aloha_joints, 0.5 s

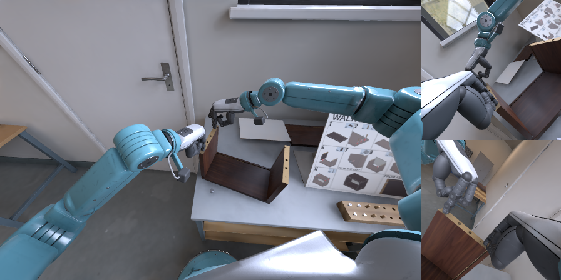R joints 93 58 -91 106 99 -32 -12, 530 -148 975, 11 27 -96, 57 77 29, 0, tips 21 44 80, 18 47 124, 6 43 74. L joints 54 14 -56 121 31 -77 32, 436 -73 974, 15 -27 -95, -66 69 -30, 0, tips 21 -44 80, 17 -48 125, 6 -44 74. Torso joints 279. Base. Head -16 48. Camera 152 -21 1333, 65 -18 -74, -27 -96 0
[0.943, 0.250, -0.971, 2.118, 0.536, -1.341, 0.551, 0.00, 0.021, -0.044, 0.080, 0.017, -0.048, 0.125, 0.006, -0.044, 0.074, 1.615, 1.006, -1.595, 1.848, 1.729, -0.558, -0.215, 0.00, 0.021, 0.044, 0.080, 0.018, 0.047, 0.124, 0.006, 0.043, 0.074, 0.279, 0.000, 0.000, 0.000, -0.279, 0.836]

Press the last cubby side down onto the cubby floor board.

[0.909, 0.257, -0.998, 2.081, 0.513, -1.298, 0.533, 0.00, 0.021, -0.044, 0.080, 0.017, -0.048, 0.125, 0.007, -0.043, 0.075, 1.595, 0.988, -1.639, 1.816, 1.732, -0.524, -0.247, 0.00, 0.021, 0.045, 0.080, 0.016, 0.050, 0.125, 0.006, 0.043, 0.074, 0.277, 0.000, 0.000, 0.000, -0.281, 0.835]
